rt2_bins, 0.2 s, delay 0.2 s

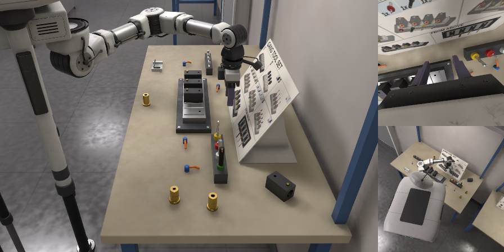R 716 -180 995, 0 0 -100, -43 -90 0, 56. Base. Camera 141 -1068 1610, 35 74 -57, 90 -43 0

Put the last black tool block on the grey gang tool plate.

0 120 129 131 128 128 122 102 128 128 128
